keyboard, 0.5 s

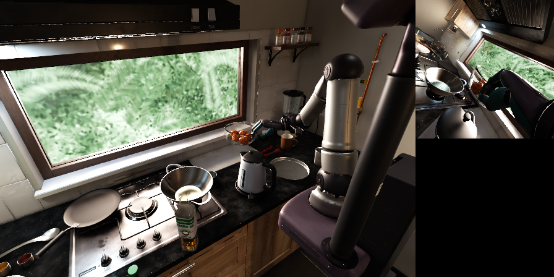R 210 467 891, -64 77 9, -76 -64 11, 0, tips 18 41 123, 19 56 124, 4 50 124, -12 49 119, -27 58 108. Base. Camera 790, -2 46 89, 100 5 0

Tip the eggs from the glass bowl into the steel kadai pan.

> a65 f30 s35 q14 l5 middle 0 1 1
